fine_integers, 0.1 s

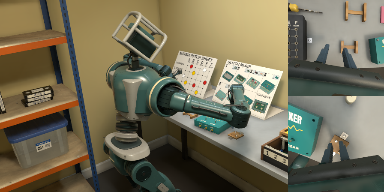R 465 -253 49, 0 1 -100, 70 -71 -1, 19. L 425 162 114, 45 -9 -89, -18 -98 0, 40. Base. Camera -654 -1226 828, 47 80 -37, 84 -53 -9
46499,-25298,4853,-28942,-11855,-74,1905,42465,16173,11406,29946,-2734,7268,3967,0,0,0

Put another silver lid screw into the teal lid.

46607,-25207,4252,-28960,-11820,-80,1905,42465,16168,11412,29953,-2719,7247,3967,-7,6,1
